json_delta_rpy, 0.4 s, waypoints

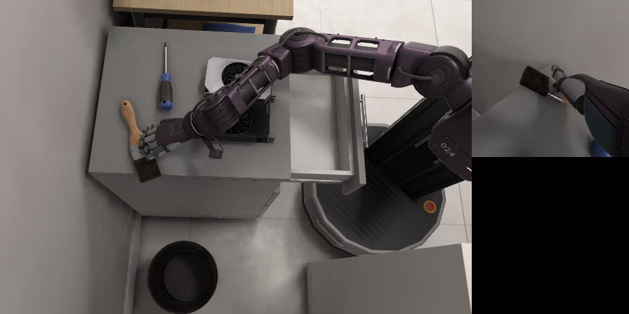R 557 -490 731, 20 -9 -98, 77 -60 22, 1, tips 47 87 62, 19 99 100, 5 102 104, -12 100 99, -29 92 83. Camera 670 -189 1636, -24 -18 -95, -72 69 5

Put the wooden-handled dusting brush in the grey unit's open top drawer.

{"arm": {"position": {"x": -12.1, "y": 15.8, "z": -3.4}, "rotation": {"roll": 0.2, "pitch": 0.1, "yaw": 0.4}, "grip": 0.00, "index": {"index_x": 0.0, "index_y": 0.2, "index_z": 0.4}, "middle": {"middle_x": -2.8, "middle_y": -5.1, "middle_z": 0.3}, "ring": {"ring_x": 0.0, "ring_y": 0.2, "ring_z": -0.1}, "little": {"little_x": 0.0, "little_y": 0.2, "little_z": -0.2}}}
